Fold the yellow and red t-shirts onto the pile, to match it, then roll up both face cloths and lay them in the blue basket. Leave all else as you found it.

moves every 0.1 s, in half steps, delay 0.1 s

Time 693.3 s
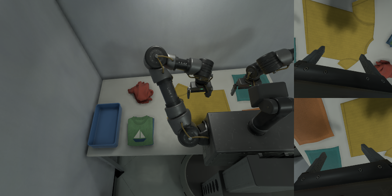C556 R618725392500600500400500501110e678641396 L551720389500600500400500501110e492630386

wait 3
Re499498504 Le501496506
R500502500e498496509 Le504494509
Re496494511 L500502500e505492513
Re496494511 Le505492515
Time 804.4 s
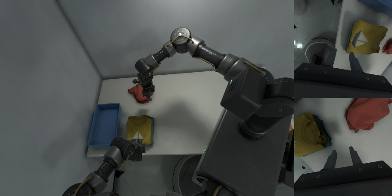C556 R473730401499600499518501598040e526635420 L458735315500596528502472596039e428645247

L500500498
R495500497
hold
hold
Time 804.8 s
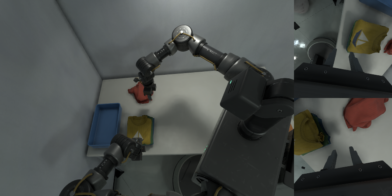C556 R475727402500600500519500598040e528633421 L459733314501597525501475597039e428643250

hold
L502498502
hold
hold
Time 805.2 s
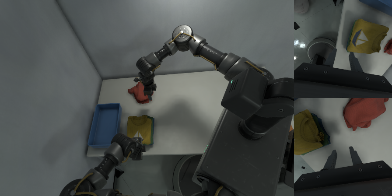C556 R476727402500600500519500598040e528633421 L460733315501597525502475597039e428643250

hold
hold
R497506496497488505500
R492512491494474509497
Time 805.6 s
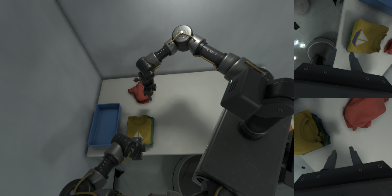C556 R476727402500600500518500598040e528633421 L460733315501597525502475597039e428643250

R491516488490466512500
R491514488488464513500
R491514488488464513500
R491514488490466512500
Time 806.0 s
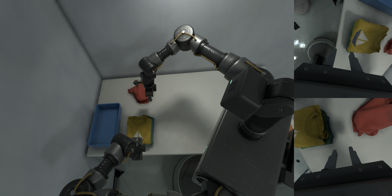C556 R474730400493599493495507600037e531635424 L459733315501597525502475597039e428643250

R491514486490466512500
R491514486490466512497
R491514488490466512500
R493514487490466512500
